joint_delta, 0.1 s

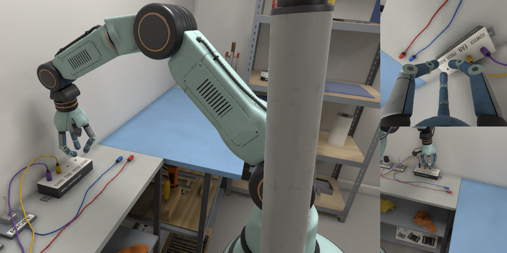R joints -8 34 77 -11 61 -23, 571 43 115, 2 -15 -99, 81 58 -7, 23, tips 0 -19 146, 17 10 147, -17 10 147. Torso joints 258. Base. Camera -89 482 556, 46 -78 -42, -84 -54 7

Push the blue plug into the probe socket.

R490508511418521428501t500500500i501500500m499500500 B500500500
